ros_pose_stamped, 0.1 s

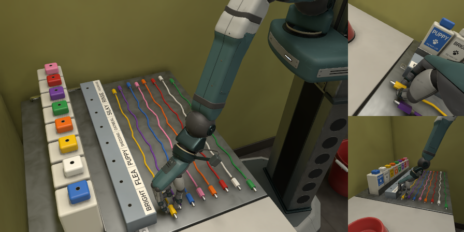R 561 400 29, -7 29 -95, 97 24 0, 3, tips 16 33 124, 16 58 125, 6 44 65. Base. Camera 636 862 726, -13 -76 -64, -99 16 1
pose: {position: {x: 0.5614, y: 0.4003, z: 0.0287}, orientation: {x: -0.608, y: -0.779, z: -0.095, w: 0.120}}
gripper: {position: 0.0029}
thumb: {thumb_x: 0.0156, thumb_y: 0.0331, thumb_z: 0.1244}
index: {index_x: 0.0162, index_y: 0.0580, index_z: 0.1254}
middle: {middle_x: 0.0064, middle_y: 0.0440, middle_z: 0.0648}
base: {forward: 0.0000, left: 0.0000, turn_left: 0.000}

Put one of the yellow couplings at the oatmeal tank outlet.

pose: {position: {x: 0.5615, y: 0.4005, z: 0.0320}, orientation: {x: -0.607, y: -0.779, z: -0.095, w: 0.121}}
gripper: {position: 0.0000}
thumb: {thumb_x: 0.0166, thumb_y: 0.0446, thumb_z: 0.1209}
index: {index_x: 0.0172, index_y: 0.0475, index_z: 0.1219}
middle: {middle_x: 0.0064, middle_y: 0.0450, middle_z: 0.0629}
